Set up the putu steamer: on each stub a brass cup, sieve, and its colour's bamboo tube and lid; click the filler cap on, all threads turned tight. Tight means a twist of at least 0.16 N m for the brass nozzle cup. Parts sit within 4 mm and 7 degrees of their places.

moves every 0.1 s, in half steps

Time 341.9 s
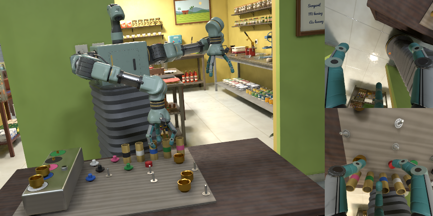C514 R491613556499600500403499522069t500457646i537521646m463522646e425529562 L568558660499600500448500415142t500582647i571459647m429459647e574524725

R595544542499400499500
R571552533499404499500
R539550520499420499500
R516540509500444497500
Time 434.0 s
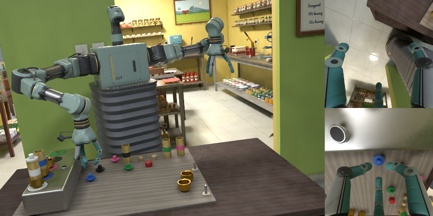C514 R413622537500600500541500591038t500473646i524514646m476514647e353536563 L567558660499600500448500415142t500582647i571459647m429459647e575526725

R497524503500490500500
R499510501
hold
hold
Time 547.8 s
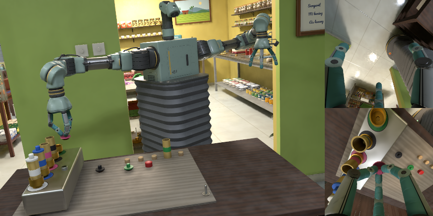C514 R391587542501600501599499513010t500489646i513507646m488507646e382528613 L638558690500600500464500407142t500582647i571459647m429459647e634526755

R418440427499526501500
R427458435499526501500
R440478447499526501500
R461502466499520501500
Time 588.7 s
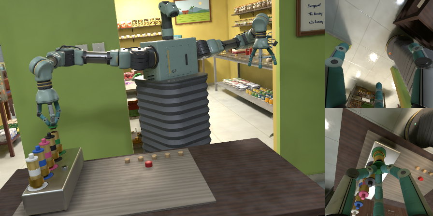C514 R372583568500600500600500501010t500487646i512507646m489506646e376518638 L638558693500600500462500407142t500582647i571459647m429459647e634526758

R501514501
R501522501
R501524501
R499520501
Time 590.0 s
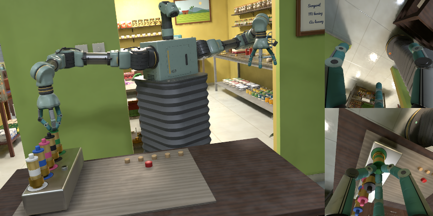C514 R372588568500600500600500499013t500485646i513507647m488507647e376520637 L638558693500600500462500407142t500582647i571459647m429459647e634526758

R518452501500490500500t500497499i503502499m497502499e502486504
R541456500500486500500t500493500i507504500m492504500
R573478497500482500500t500485500i514508500m485508500
R603502495500480500500t500484501i515509501m485509501
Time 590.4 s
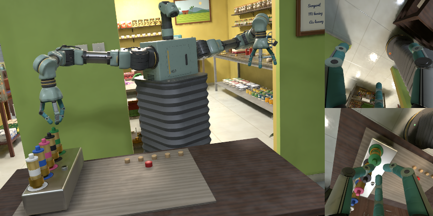C514 R379582567500600500600500506029t500477646i519511646m480511646e377517637 L638558693500600500462500407142t500582647i571459647m429459647e634526758

R621524493499478499500
R626538491500478497500t500494500
R627546493501478499500e507530452
R627548493501478499500t500499500e511532442
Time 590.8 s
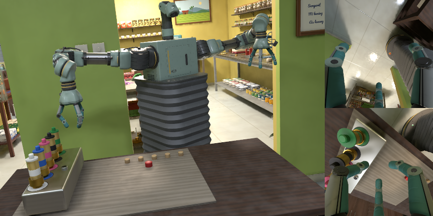C514 R401588565500600500598500520053t500465646i530517647m470517647e377520631 L638558693500600500462500407142t500582647i571459647m429459647e634526758

R626548494500478500500
R624548493499478499500
R624548493499478499500
R624550493499478499500
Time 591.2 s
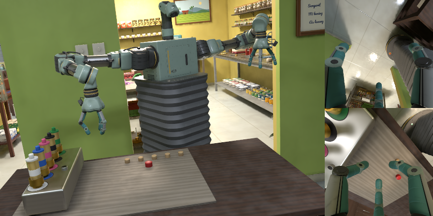C514 R423597564500600500595500533054t500465646i530518647m470517647e381525619 L638558693500600500462500407142t500582647i571459647m429459647e634526758

R624550493500478500500
R624550493501478499500
R624552493501478499500
R623554494500476497500
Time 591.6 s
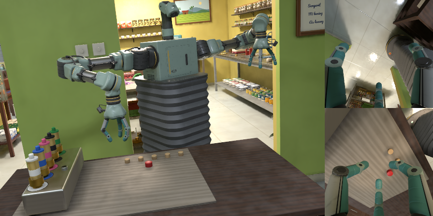C514 R445606562500600501589500545054t500465646i530518647m470517647e390530601 L638558693500600500462500407142t500582647i571459647m429459647e634526759

R621558493499476499500
R614562494499478499500
R595564495500478500500
R575562496500480500500
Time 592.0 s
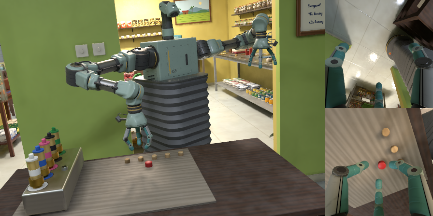C514 R466617560500600501582500558054t500465646i530518647m470517647e403537585 L638558693500600500462500407142t500582647i571459647m429459647e634526759

R545552498500482500500
R521540501499488499500
R504522501
hold
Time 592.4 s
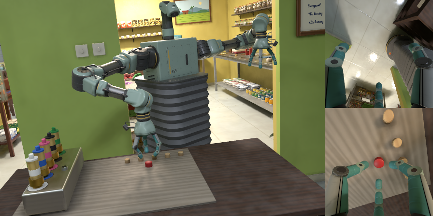C514 R472626560500600501577500564054t500465646i530518647m470517647e409541581 L638558693500600500462500407142t500582647i571459647m429459647e634526759

R499500501
hold
hold
R500512500t500505500i496497500m505497500e510500493
R500528500
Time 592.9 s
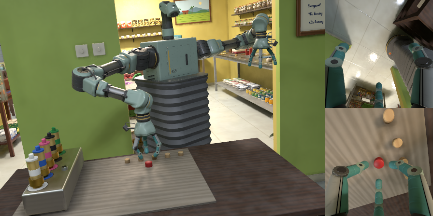C514 R472626560500600500577500564052t500466646i530517647m471517647e409541580 L638558694500600500462500407142t500582647i571459647m429459647e634526759

R499540501t500505500i495497500m505497500
R499544501t500505500i495498500m505497500
R497538500t500505500i495498500m505497500
R497528503t500505500i495497500m505497500
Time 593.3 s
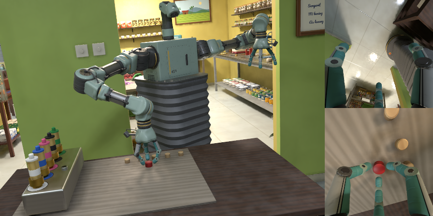C514 R472634560500600501577499564038t500473646i524514647m477513647e412544579 L638558693500600500462500407142t500582647i571459647m429459647e634526759

R499514501t500505500i495497500m505497500
Rt500505500i495497500m505497500
Rt500505500i495497500m505497500
Rt500501500i499499499m502499499
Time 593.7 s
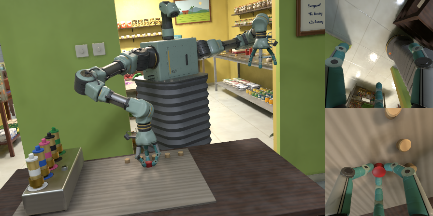C514 R472636560500600501577500564028t500478647i520511647m481511648e412545579 L638558694500600500462500407142t500582647i571459647m429459647e634526759

Rt500508496i488493494m512493493
Rt500517492i478487487m523487486
Rt500523487i471484480m529484480
R497498500t500522488i472484481m528484481
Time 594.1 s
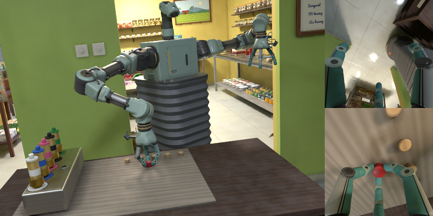C514 R472636560500600500577500564025t500479646i518510646m483509646e412545579 L638558693500600500462500407142t500582647i571459647m429459647e634526759

hold
Rt500521489
hold
hold
R494480500500508500500
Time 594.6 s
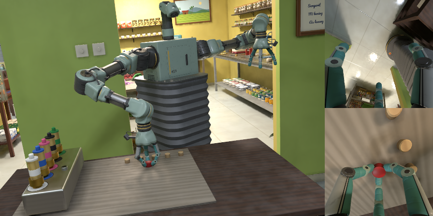C514 R472636560500600501577500564024t500479646i518510646m483510646e412545579 L638558694500600500462500407142t500582647i571459647m429459647e634526759

R487460496500518500500
R464440483500536500500
R435432470500550500500
R409432457500558500500
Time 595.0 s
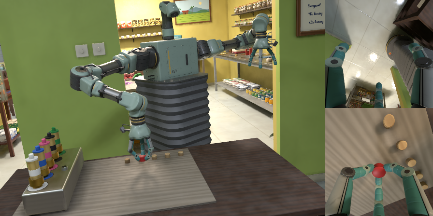C514 R465626556500600500589500545024t500479645i518510646m483510646e407540582 L638559693500600500462500407142t500582647i571459647m429459647e634526759

R393438450500560500500
R388446447500562500500
R385450445500562500500
R386452443500562500500
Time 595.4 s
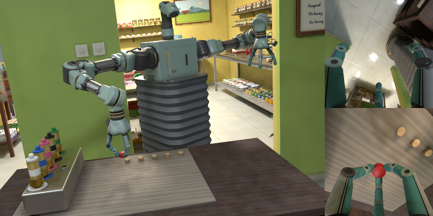C514 R447618548500600500599499513024t500479645i518510646m483510646e397534591 L638558694500600500462500407142t500582647i571459647m429459647e634526759

R385454445500562500500
R385454445500562500500
R385454445500562500500
R383456443499560501500
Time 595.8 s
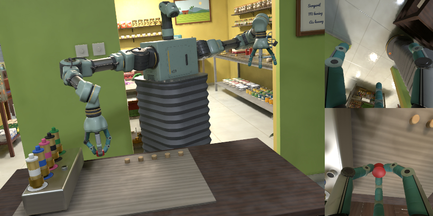C514 R424609536501600501596499471024t500479645i518510646m483510646e393531596 L638558693500600500462500407142t500582647i571459647m429459647e634526759

R383458443499562501500
R383464443499562501500
R386470446500562500500
R399486453500560500500
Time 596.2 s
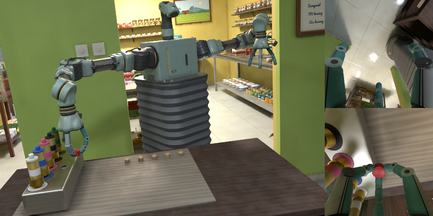C514 R404603526501600500578499437024t500479645i518510646m483510646e394531595 L638558693500600500462500407142t500582647i571459647m429459647e634526759

R415500462499558501500
R444516475500548503500
R470522488500534503500
R489518498499518501500
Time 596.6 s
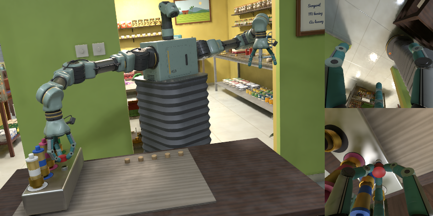C514 R394606521501600500558500418024t500479645i518510646m483510646e398534590 L638558693500600500462500407142t500582647i571459647m429459647e634526759

hold
hold
hold
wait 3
R503496503
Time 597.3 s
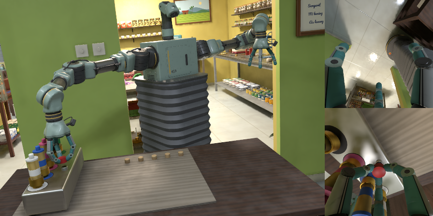C514 R394607521500600500557500417024t500479645i518510646m483510646e398534590 L638558693500600500462500407142t500582647i571459647m429459647e634526759

hold
R503496503
hold
hold
R500504503
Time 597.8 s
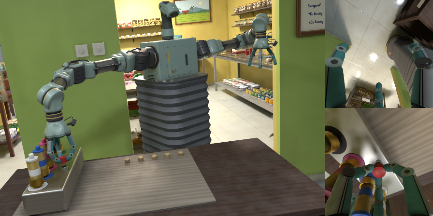C514 R395607521500600500557499418024t500479645i518510646m483510646e398534591 L638558693500600500462500407142t500582647i571459647m429459647e634526759

R500514503
R500520503
R500522503
R500520503
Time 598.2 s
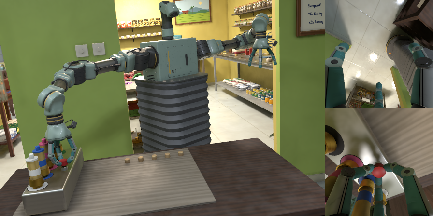C514 R395610521500600500557499418024t500479645i518510646m483510646e398535590 L638558693500600500462500407142t500582647i571459647m429459647e634526759

R500518503
R499516501
R500516503
R500516503
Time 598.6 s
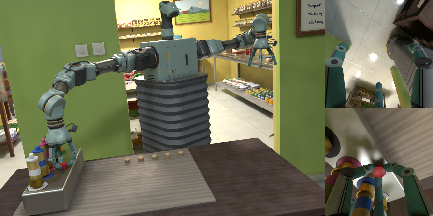C514 R395614521500600500557500418024t500479645i518510646m483510646e399536589 L638558693500600500462500407142t500582647i571459647m429459647e634526759

R500514503
R500516503
R501520501
R501524501
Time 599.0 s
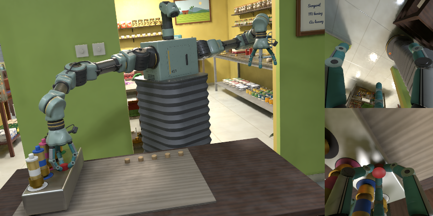C514 R395615521500600499556499417024t500480645i518511645m483510646e400536589 L638559694500600500462500407142t500582647i571459647m429459647e634526759

R500526500
R500518500
R501508501503500500500
R501500501
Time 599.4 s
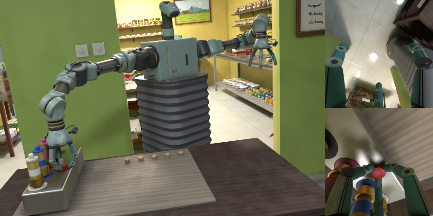C514 R395615521500600499556499417024t500479645i517510645m483509646e400537589 L638559694500600500462500407142t500582647i571459647m429459647e634526758

R501492501
R500490503
R500490503
R500490503
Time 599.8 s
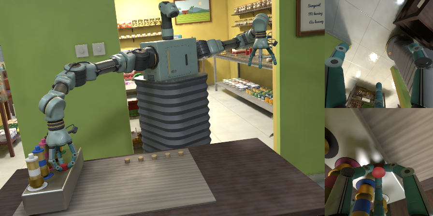C514 R395615521500600500556500417024t500479646i518510645m483509646e399536589 L637558693500600500462500407142t500582647i571459647m429459647e634526758

hold
hold
R500490503500504500500t500512495i485492493m515492492
R500488503500506500500t500501500i499500500m501500500
R500472503500502500500t500499500i501501500m499501500
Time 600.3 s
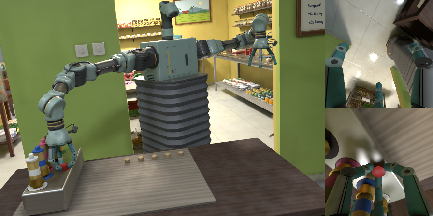C514 R395614521500600500555500416027t500477647i519510646m482510647e400536589 L637558693500600500462500407142t500582647i571459647m429459647e634526759

R502452504499496499500t500498499i502501499m498501499
R502420504t500497499i502501499m497501499
R502398507t500492500i507504500m491505500
R503380511t500488501i511507501m487508501
